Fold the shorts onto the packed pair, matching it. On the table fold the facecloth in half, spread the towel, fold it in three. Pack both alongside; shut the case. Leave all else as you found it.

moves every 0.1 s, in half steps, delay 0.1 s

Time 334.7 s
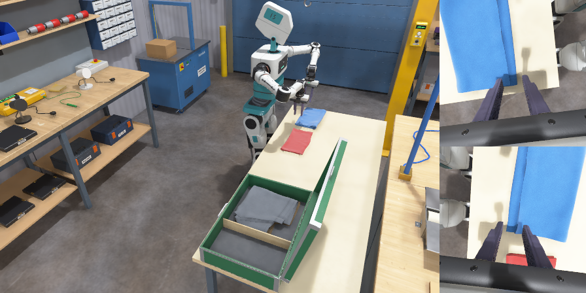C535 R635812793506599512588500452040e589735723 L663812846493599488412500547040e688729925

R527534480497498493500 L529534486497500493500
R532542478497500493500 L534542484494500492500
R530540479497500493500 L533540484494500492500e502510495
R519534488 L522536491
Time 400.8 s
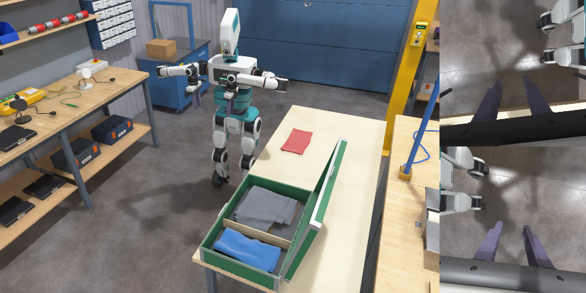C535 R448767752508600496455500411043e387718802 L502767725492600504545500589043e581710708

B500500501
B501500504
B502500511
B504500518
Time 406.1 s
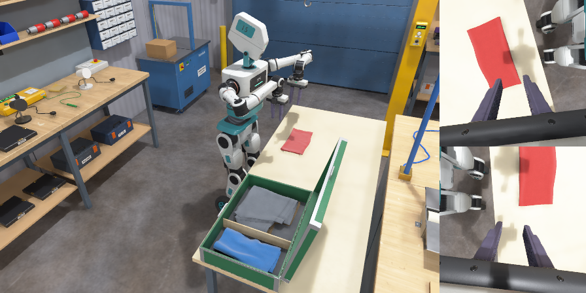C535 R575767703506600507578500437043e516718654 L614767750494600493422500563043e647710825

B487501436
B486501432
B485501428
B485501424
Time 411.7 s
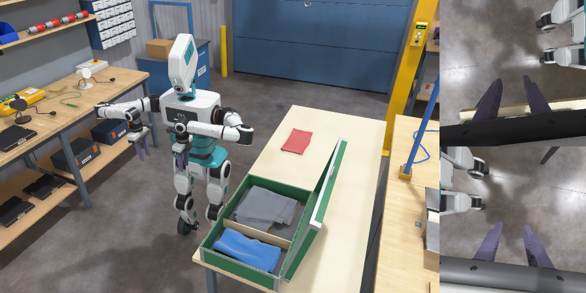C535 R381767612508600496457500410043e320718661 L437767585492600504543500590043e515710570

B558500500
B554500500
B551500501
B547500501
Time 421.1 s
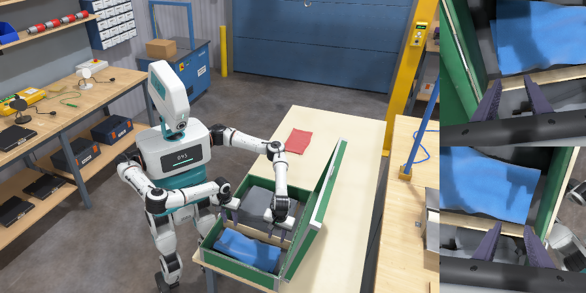C535 R496807524513599509412507546046e423725481 L547807498500599516411493545046e552728561

hold
R500502500 L500504500
R501506502 L499508503
R501510502 L499510503
R501512502 L501512502
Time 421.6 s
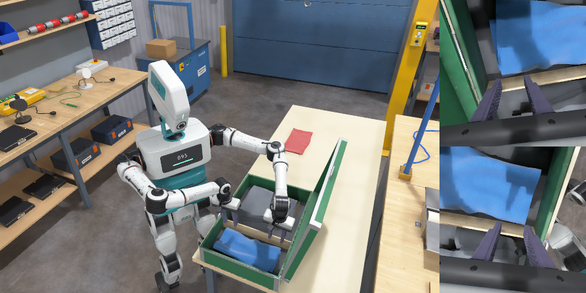C535 R496808524513599509411507546046e423725481 L547808498500599516411493545046e552728561

R501512502 L501512502
R501512502 L499512503
R501510502 L499512503
R500510500 L499512503
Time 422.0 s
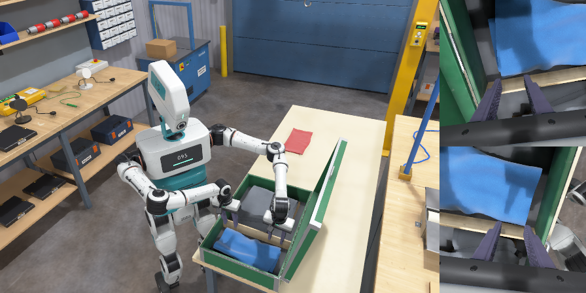C535 R496811525513599509412507546046e424727482 L547811498500599516411493545046e552730561

R500512500 L501510502
R501512502 L501510502499502498500
R502512504 L499510503
R503510501 L499512503500500500500
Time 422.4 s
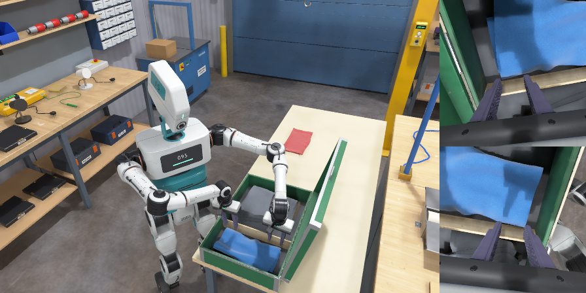C535 R496813525512599509411507546046e424728482 L547813499501599516411493546046e552731561

R503510501 L501512502
R501510502 L499512503
R501512502 L499512503
R500512500 L499510503
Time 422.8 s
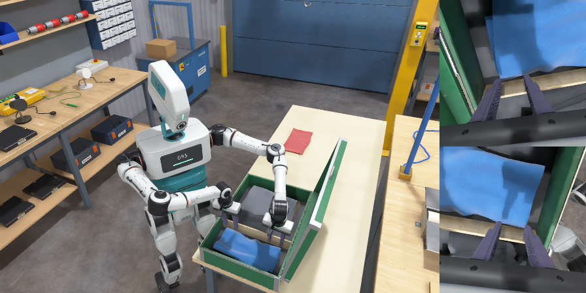C535 R496815525513599509411507546046e425730482 L547816499500599516411493546046e552732562

R500512500 L501510502
R501510502 L501512502
R501510502 L501512502
R501512502 L499510503
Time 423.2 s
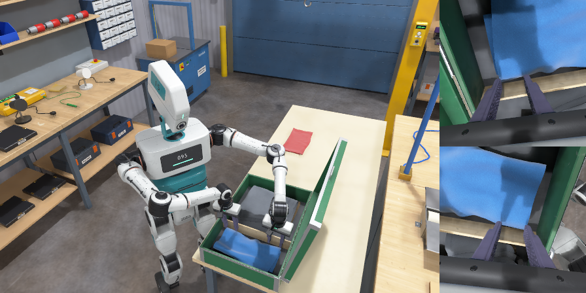C535 R496818525513599509411507546046e425731483 L547818500500599516411493546046e552733562

R501512502 L498510501
R501510502 L499512503
R501510502 L499512503
R501512502 L501512502
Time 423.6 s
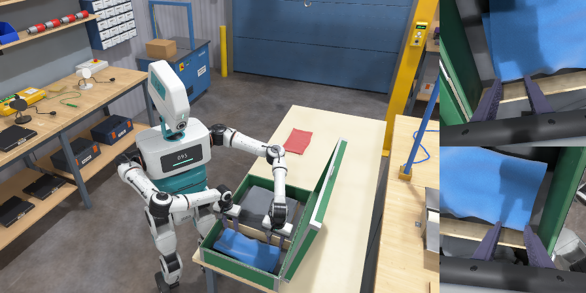C535 R496820526513599509412507546046e426732483 L546821500500599516411493546046e552734562

R501512502 L501510502
R501512502 L501510502
R501510502 L499510503
R503510501 L499512503
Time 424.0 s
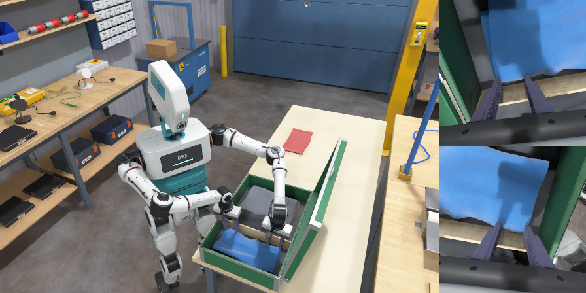C535 R497823526513599509411507546046e426734484 L546823501500599516411493546046e552735562

R503510501 L499512503
R501510502 L500510500
hold
R500502500
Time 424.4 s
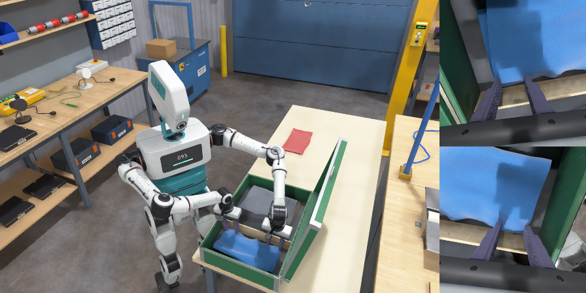C535 R497825527512599509411507546046e427735484 L546825501500599516411493546046e552736562

R500500500502498499500 L500500500
hold
R500500500500500500500
hold
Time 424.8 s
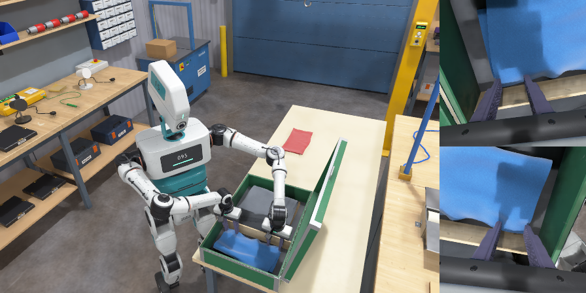C535 R497825527513599510411507545046e426736484 L546825501500599516411493546046e552736562

R500502500 L501502502
R502506499 L502508504
R503508501 L500512506
R503508503 L501514508
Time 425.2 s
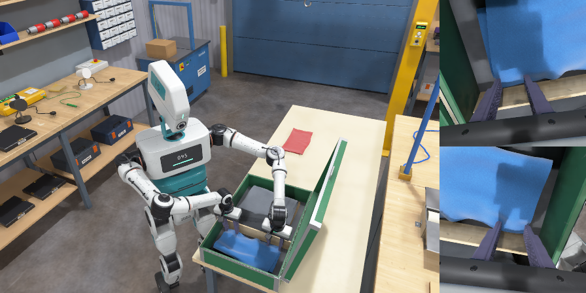C535 R497826527513599509411507545046e427736484 L546826501500599516411493546046e552737562

R503506503 L502514506
L502508504
hold
R502504499 L502506504500500500500
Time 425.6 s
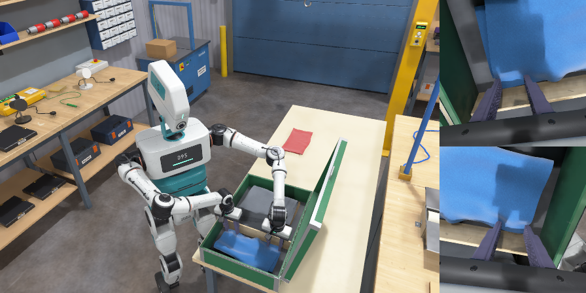C535 R498826527513599509411507545046e427736485 L546828502500599515411493546046e552737563

hold
hold
R503504501
hold
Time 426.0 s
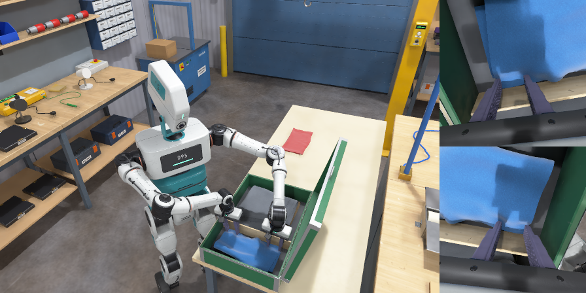C535 R498827527513599509411507545046e427737485 L547828502501599514411494546046e552737563

R500504500 L502508504
R500504500
hold
hold
R500506500
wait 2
R500504500500500500493 L502506504503500501493
R502504499
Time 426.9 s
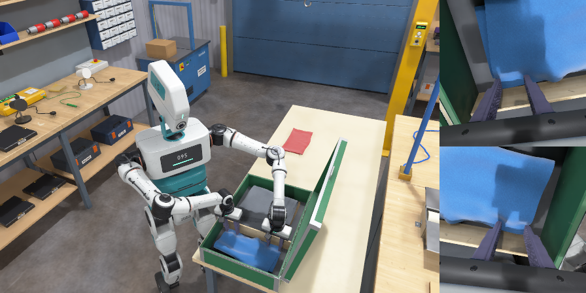C535 R498827527513599509411507545046e427737485 L547828502501599514411494546046e552737563

R502504499500500500490 L500508504502500499490
R504504498 L498506505
R504506498500500500490 L498506505503500501490
R504504498500500500494 L497506503503500501494
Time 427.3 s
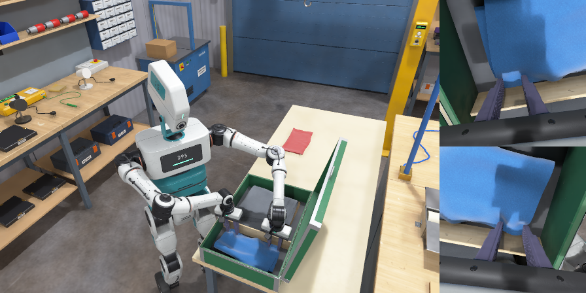C535 R498827527512599509411507546036e428737486 L546828502501599514412495546036e552737563

R504504498500500500490 L497506503501500502490
R504504498 L495508504
R504504498500500500494 L495506504501500502497
R504504498 L495506504
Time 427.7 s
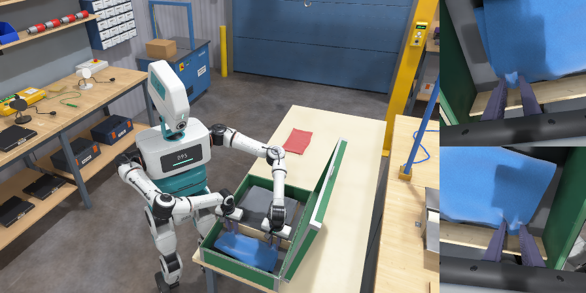C535 R499827527512599509411506546027e428737486 L546828503501599514412494546025e553737564

R504504498500500500496 L497508503503500501494
R504504498 L495508504
R503504497502500499494 L495508504503500501496
R503504497 L495508504
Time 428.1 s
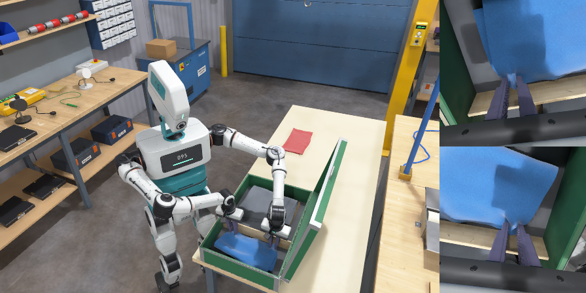C535 R499827527512599509411506546018e428737486 L546828503501599515411494546016e553737564

R503504497500500500495 L495506504500500500496
R504506498
R504504498500500500494 L497508503503500501495
R504504498500500500494 L495508504503500501500
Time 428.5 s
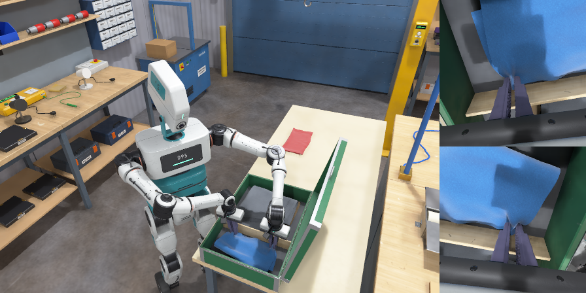C535 R500827526512599510411506545011e429738486 L545828503501599514411494546008e553737564

hold
R502506499 L497506503
R504506498 L497506503
L497508503
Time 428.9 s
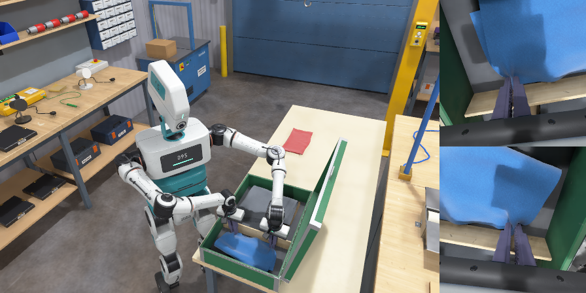C535 R500827526512599509411506545008e429738487 L544828503501599515411494546004e553737564

L497508503
hold
hold
R500490496 L496492500501500502500
R499476492497502499500 L494474496500500504500
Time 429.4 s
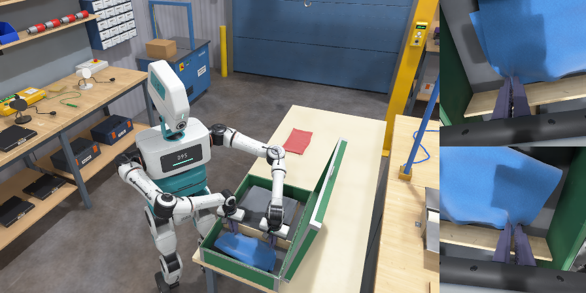C535 R501827526512599509411506545008e429738487 L544828504501599515411494546004e553737564

R496466491496502500500 L494464492498500505500
R494464492494500502500 L495460489497500503500
R493464488 L493462488497500503500
R492466482496500502500 L491466482497500503500
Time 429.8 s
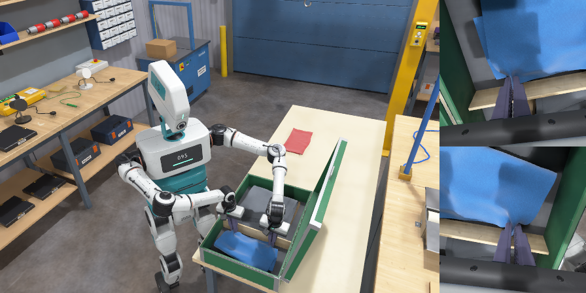C535 R500821524511599507411507546007e428733486 L543821502499599513412493546004e554735565

R490466480496502502500 L492466480497500503500
R490466480494502502500 L490466480496500502500
R490466480 L490466480496498502500
R491466482497500503500 L490466480496500502500
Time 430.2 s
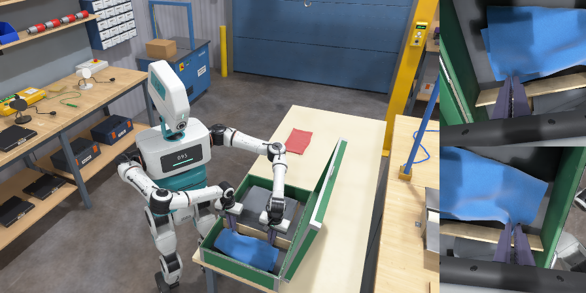C535 R498813520510599503412508546007e426728484 L541814498497599511412492546004e553732564

R490466480495500504500 L490466480497500503500
R490468480 L491468482495500504500
R491468482496500502500 L492466482
R491466482494500502500 L492466480496500502500
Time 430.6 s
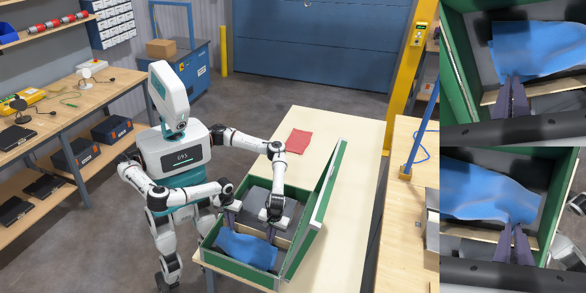C535 R496806516509600501411507546007e424723482 L539806494495600507412492546004e553729563

R490466480495502504500 L490466480496500502500
R492468480497502503500 L491470482496500502500
R495480489 L494482490
R498494496498500501500 L497494497499500503500
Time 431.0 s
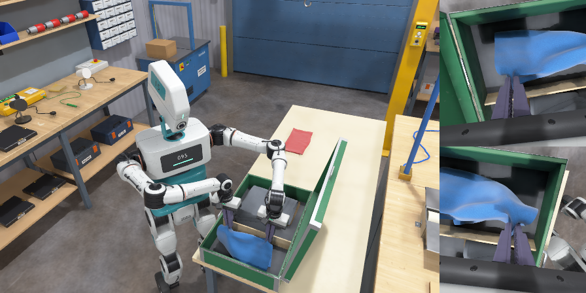C535 R493799512507600498412507546007e422718481 L537799490494600505412492546004e552726561

hold
hold
hold
hold
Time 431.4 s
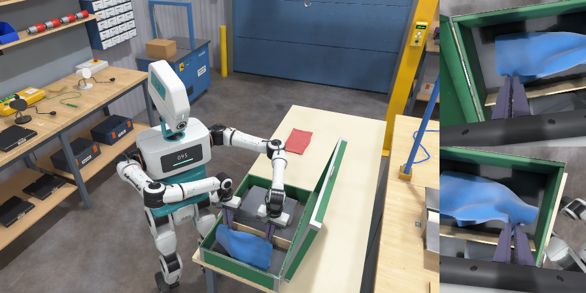C535 R493798511506600497411507546007e422718481 L537798489493600504412492546004e552726561

hold
hold
hold
hold
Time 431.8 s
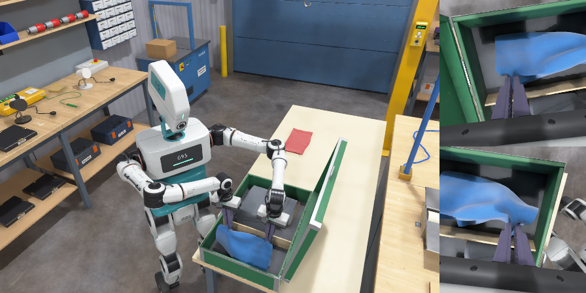C535 R493798511506600497411507546007e422718481 L537798489493600504412492546004e552726561

hold
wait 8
R502514504502500499500 L503514501502500499500
R502530506504500498500 L503530503503500497500
R502536506504500498500 L504538505503500497500
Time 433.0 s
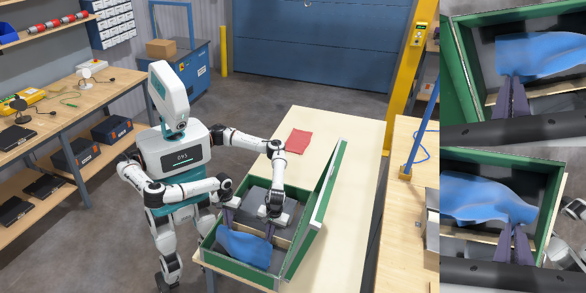C535 R493799512507600497411507546007e422718481 L537799490493600505412492546004e552727561

R502536506503500497500 L504534505503500497500
R501536508503500497500 L504534505503500497500
R503534507506500498500 L502536506504500498500
R506534508506500498500 L504534509504500498500
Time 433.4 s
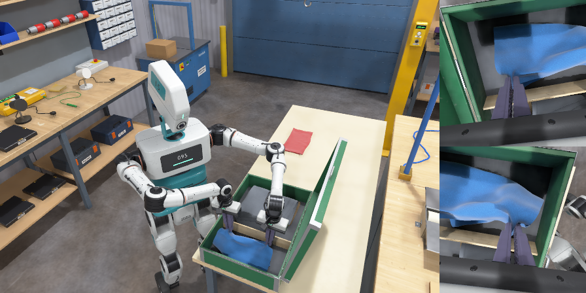C535 R494807513508600500411507546007e422723481 L538807491496600507411493546004e551730560

R507534512506500498500 L507534512505500496500
R507534517506500498500 L509534516505500496500
R509534516505500496500 L507534517506500498500
R508534514505500496500 L507534517506500498500
